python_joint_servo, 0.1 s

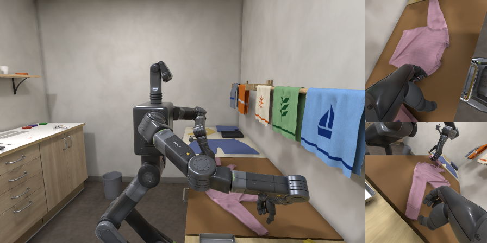R joints 59 46 -51 48 107 -101 -107, 478 -366 875, -4 14 -99, -26 96 14, 34, tips 15 22 124, 21 71 126, 4 71 125, -13 72 121, -28 73 110. L joints 80 51 -107 141 48 -69 62, 259 133 873, -25 17 -95, -77 56 30, 73, tips 15 -4 125, 21 -91 126, 4 -92 125, -12 -91 121, -28 -94 108. Torso joints 322. Base. Camera 209 -1154 1390, -6 98 -18, 100 6 -1
right.servo_j([1.035, 0.794, -0.892, 0.831, 1.866, -1.756, -1.867])
right.gripper.move(0.034)
right.move_thumb(0.015, 0.022, 0.124)
right.move_index(0.021, 0.071, 0.126)
right.move_middle(0.004, 0.071, 0.125)
right.move_ring(-0.013, 0.072, 0.121)
right.move_little(-0.028, 0.073, 0.110)
left.servo_j([1.401, 0.899, -1.874, 2.459, 0.834, -1.209, 1.079])
left.gripper.move(0.073)
left.move_thumb(0.015, -0.004, 0.125)
left.move_index(0.021, -0.091, 0.126)
left.move_middle(0.004, -0.092, 0.125)
left.move_ring(-0.012, -0.091, 0.121)
left.move_little(-0.028, -0.094, 0.108)
torso.move(0.322)
base.move(0.000, 0.000, 0.000)

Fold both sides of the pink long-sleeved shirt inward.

right.move_thumb(0.015, 0.023, 0.124)
right.move_middle(0.004, 0.072, 0.125)
right.move_little(-0.027, 0.074, 0.110)
left.servo_j([1.451, 0.961, -1.864, 2.412, 0.912, -1.115, 0.895])
left.gripper.move(0.071)
left.move_thumb(0.015, -0.004, 0.124)
left.move_index(0.021, -0.090, 0.126)
left.move_middle(0.004, -0.090, 0.125)
left.move_ring(-0.013, -0.090, 0.121)
left.move_little(-0.028, -0.092, 0.108)
